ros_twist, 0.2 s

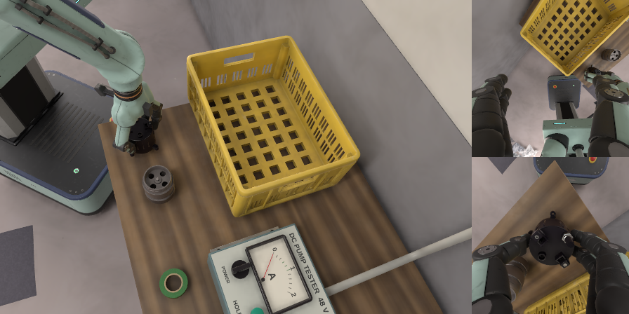R 523 -113 55, 0 0 -100, 0 100 0, 65, tips 0 -44 176, 15 44 178, -15 43 178. L 635 171 424, 0 0 -100, 0 -100 0, 152, tips 0 92 177, 15 -91 178, -15 -91 178. Camera 871 -477 847, -11 46 -88, 91 41 10

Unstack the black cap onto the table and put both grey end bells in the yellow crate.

right_twist: {linear: {x: 0.002, y: -0.002, z: -0.047}, angular: {x: 0.00, y: 0.00, z: 0.00}}
right_gripper: {position: 0.050}
right_thumb: {thumb_x: 0.000, thumb_y: 0.000, thumb_z: 0.000}
right_index: {index_x: 0.000, index_y: 0.000, index_z: 0.000}
right_middle: {middle_x: 0.000, middle_y: 0.000, middle_z: 0.000}
left_twist: {linear: {x: 0.000, y: 0.000, z: 0.000}, angular: {x: 0.00, y: 0.00, z: 0.00}}
left_gripper: {position: 0.152}
left_thumb: {thumb_x: 0.000, thumb_y: 0.000, thumb_z: 0.000}
left_index: {index_x: 0.000, index_y: 0.000, index_z: 0.000}
left_middle: {middle_x: 0.000, middle_y: 0.000, middle_z: 0.000}
